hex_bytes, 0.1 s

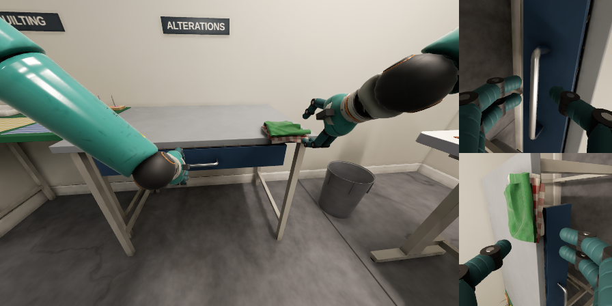R 227 147 421, -8 55 83, 5 83 -55, 55, tips 0 -37 145, 12 36 146, -12 36 147. L -160 287 436, -9 52 85, -4 -86 52, 31, tips 0 25 146, 12 -24 147, -12 -24 147. Base. Head -6 29. Camera 990, 0 48 88, 100 0 0

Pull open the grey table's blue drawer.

8008008008008008008E68008008008008008008008008007FC80582B800800800C04800800800800800800800800800800800800800800
